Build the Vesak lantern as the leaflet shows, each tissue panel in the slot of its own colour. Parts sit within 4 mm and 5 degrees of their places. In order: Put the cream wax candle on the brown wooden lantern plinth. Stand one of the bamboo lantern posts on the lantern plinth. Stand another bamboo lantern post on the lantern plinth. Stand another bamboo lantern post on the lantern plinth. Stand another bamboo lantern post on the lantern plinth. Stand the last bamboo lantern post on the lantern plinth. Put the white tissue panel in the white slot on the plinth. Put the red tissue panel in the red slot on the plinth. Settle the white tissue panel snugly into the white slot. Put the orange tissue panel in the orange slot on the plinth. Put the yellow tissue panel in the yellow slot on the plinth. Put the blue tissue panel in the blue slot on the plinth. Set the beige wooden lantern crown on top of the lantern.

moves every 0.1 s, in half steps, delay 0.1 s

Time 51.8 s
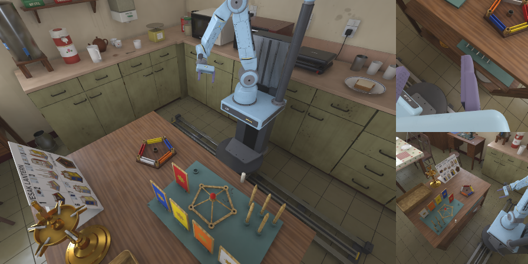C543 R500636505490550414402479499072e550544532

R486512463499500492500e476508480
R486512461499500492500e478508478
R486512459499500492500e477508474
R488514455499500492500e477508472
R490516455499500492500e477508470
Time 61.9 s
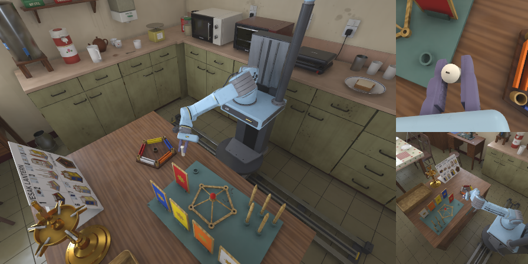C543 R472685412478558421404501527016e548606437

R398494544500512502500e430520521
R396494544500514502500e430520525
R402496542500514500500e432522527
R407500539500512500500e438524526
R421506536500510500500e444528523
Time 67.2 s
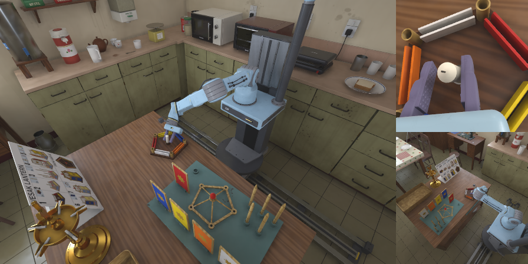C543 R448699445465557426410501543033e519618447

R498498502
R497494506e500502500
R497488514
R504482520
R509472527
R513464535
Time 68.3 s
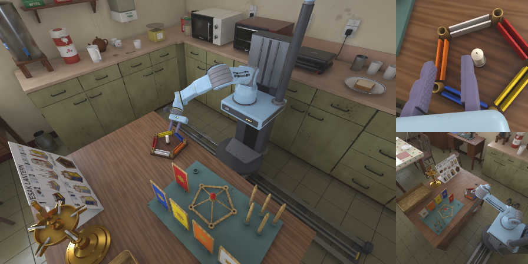C543 R459682447470556423407501536033e524603450

R573478423498480500500
R571480423498482498500e566478480
R571482423500482498500e568484479
R573484423500480500500e567484482
R573482423498480500500e565482486
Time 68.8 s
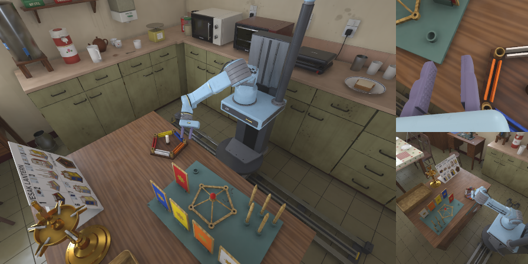C543 R479677425485556418402501519033e542596444

R573482423498482500500e563484490
R573484423498482500500e562488492
R573486425498482500500e558490492
R573484425498482500500e556492495
R573484423498480500500e556496495
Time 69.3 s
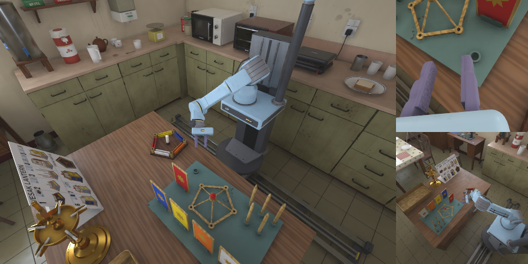C543 R499672404500554416400501501033e560592441

R571484425498480500500e552498495
R573484425498482500500e548498497
R573484425498482500500e546500498
R573486423498482500500e542504496
R571486427498482500500e538506496
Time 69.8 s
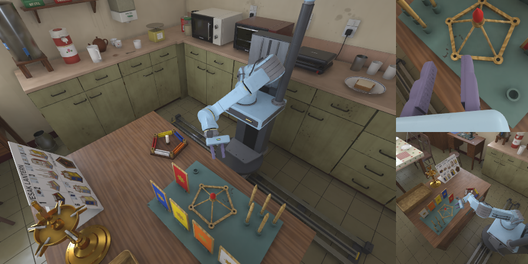C543 R520668383515553416401501483033e574591440

R573486427498482500500e536510497
R573486425498482500500e532512495
R571484425498482498500e527514493
R569484427498482500500e524516494
R562488438498484500500e518516494
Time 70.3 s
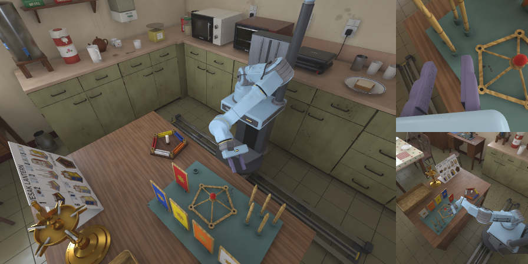C543 R539664363529551419406501466033e584594439

R548490451498488500500e512514495
R527492471498492500500e506508495
R511496489
hold
hold
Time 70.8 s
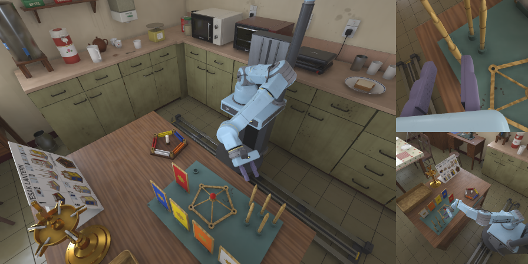C543 R548662353536551421409500459033e586597438

R507518491
R514536483
R519544472
R521540468
R521532468
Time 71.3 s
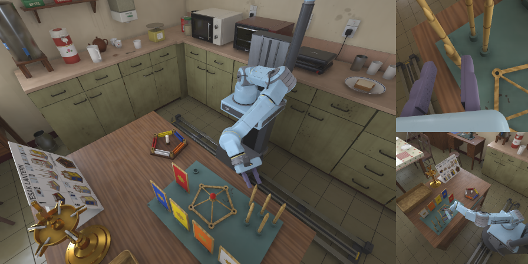C543 R551669349536551421409500459033e587602435

R522524474e511532489
R513510485
hold
hold
R498500500500500498467
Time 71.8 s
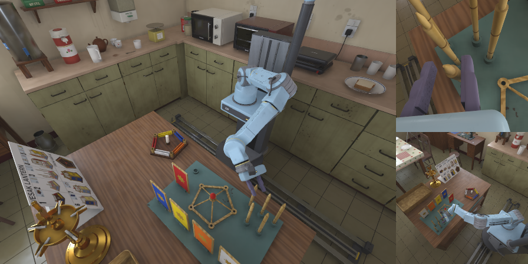C543 R555673344536551421409500459033e589608433

R500500500
hold
hold
hold
hold
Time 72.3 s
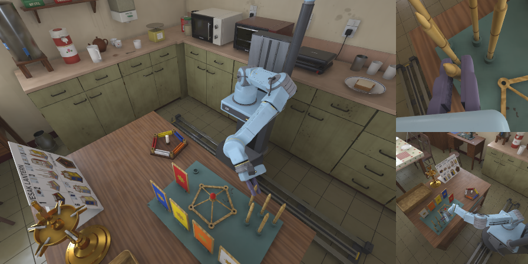C543 R555673344536550421409501459011e589608433

hold
hold
R500486500
R500472500
R500456500
R494452505502502502500
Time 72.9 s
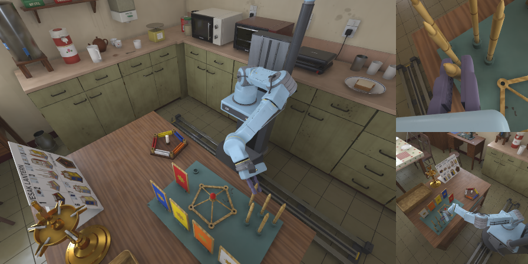C543 R555669344536550421409501459011e589606434

R472454521500506500500
R446462541500512500500e491464515
R425476557500516500500e485468513
R420490564500516500500e477472512
R414496564500516500500e469476509
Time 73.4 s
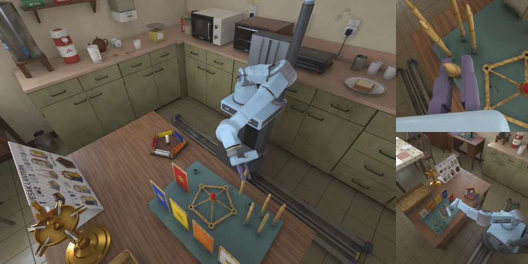C543 R542659354528550418405501468011e587596438

R412496565500518500500e467478509
R416496566500518500500e467482509
R414498566502518500500e463484508
R414496566502518500500e461486508
R414498566500518500500e457488508
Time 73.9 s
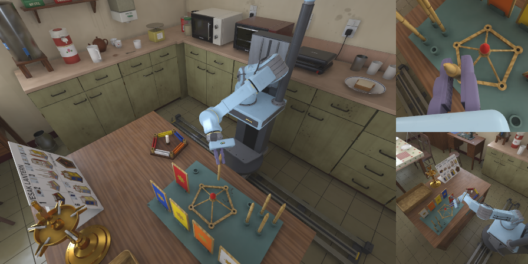C543 R519658372514551415401501484011e578591440

R414498566500518500500e455490508
R416496564500516500500e455490508
R414496566500518500500e451494509
R414496566500518500500e451496509
R414496566500518500500e449498509
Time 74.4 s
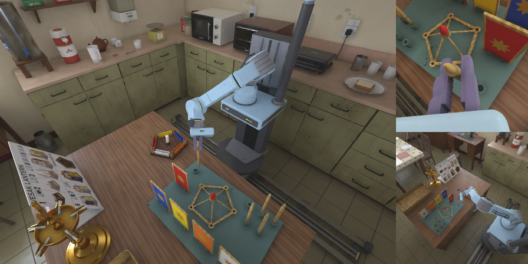C543 R495657391500551414400501501011e565588443

R414496566500518500500e447500511
R414498568502518500500e445502511
R418498566502518500500e447504513
R420500564500516500500e447506513
R425502559500516500500e449512511
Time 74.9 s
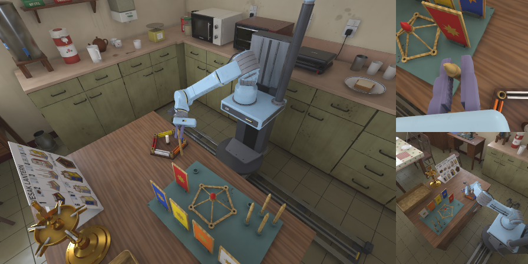C543 R472657409486551415402501517011e550588446

R436508548500514500500
R449516539500510502500
R466528527500506502500
R483534516500504500500
R494524505
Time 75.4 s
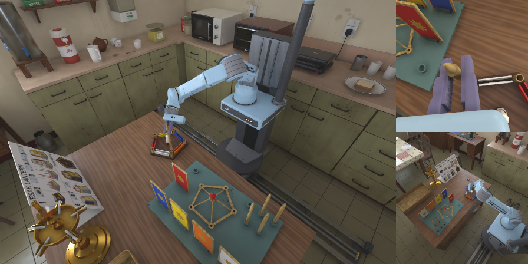C543 R458661420477551417404500527011e538592448

hold
R500500500
hold
R500500500
R500508498
R500516496
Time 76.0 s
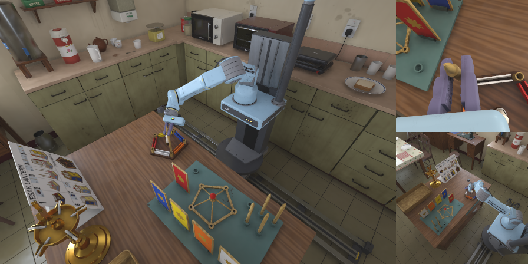C543 R457663420477551417404501527011e537594448

R500522496
R500524498e495520490
R500524500e495522490
R500524500
R500522500
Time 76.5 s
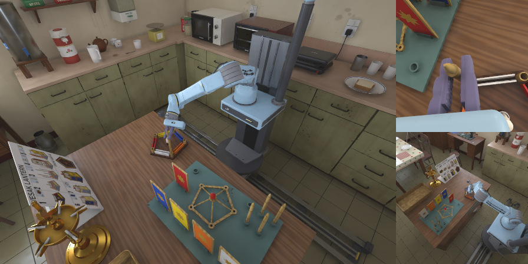C543 R457670420477551417404501527011e535598446

R500520500
R500512500
hold
hold
R500502500500500500516
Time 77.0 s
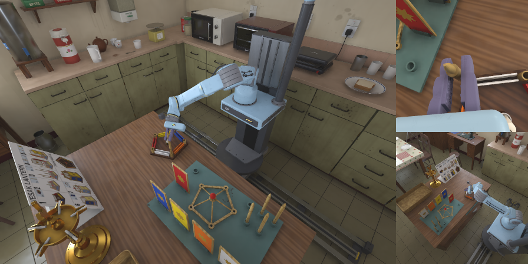C543 R457673420477551417404501527011e534601445

hold
hold
hold
hold
R496498502
R493496507
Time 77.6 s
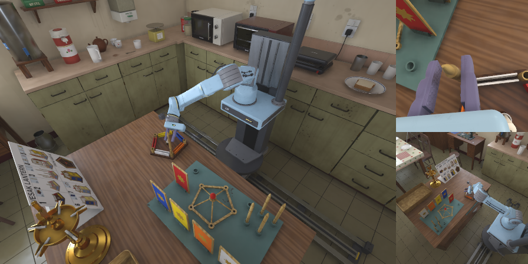C543 R457673420477551417404501527027e534601445

R495488515
R502480524
R507470535
R514464541500498500505
R545466528500494500500e522456516
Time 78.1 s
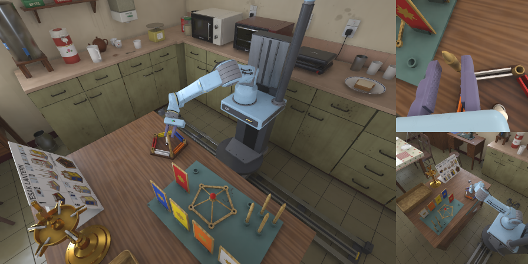C543 R457669425477551417404501527027e533596448

R577474505500490500500e545456506
R591486469500486500500e558466494
R589494445500484500500e563478488
R586500432500482500500e565490484
R584500430500482500500e565494484
